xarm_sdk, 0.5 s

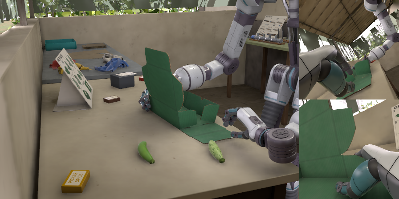R 619 -255 795, 32 78 -54, 92 -12 38, 50, tips 41 27 152, 30 100 155, 6 94 155. L 576 223 833, -7 -82 -57, 4 57 -82, 21, tips 21 -37 153, 30 -79 155, 6 -79 154. Base. Camera 1411 1058 1285, -48 -83 -28, -86 51 -3
right.set_servo_cartesian([618.7, -254.7, 795.0, 145.2, -48.7, 110.2])
right.set_gripper_position(354)
right.move_thumb(40.7, 26.9, 152.0)
right.move_index(29.9, 99.6, 154.6)
right.move_middle(6.2, 94.2, 154.8)
left.set_servo_cartesian([576.0, 223.2, 832.6, -124.9, -0.1, 175.5])
left.set_gripper_position(150)
left.move_thumb(21.4, -37.3, 153.0)
left.move_index(29.8, -79.0, 154.9)
left.move_middle(5.6, -78.5, 154.3)
base.move(0.0, 0.0, 0.0)

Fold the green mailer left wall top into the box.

right.set_servo_cartesian([620.4, -252.8, 783.6, 144.3, -47.3, 110.7])
right.set_gripper_position(386)
right.move_thumb(21.7, 22.1, 153.7)
right.move_index(29.8, 99.5, 154.6)
right.move_middle(6.2, 94.1, 154.8)
left.set_servo_cartesian([592.8, 220.7, 809.1, -125.1, -0.3, 173.8])
left.set_gripper_position(154)
left.move_thumb(21.4, -36.4, 153.5)
left.move_index(29.8, -79.4, 155.1)
left.move_middle(5.4, -79.2, 154.5)
base.move(0.1, 0.0, 0.0)
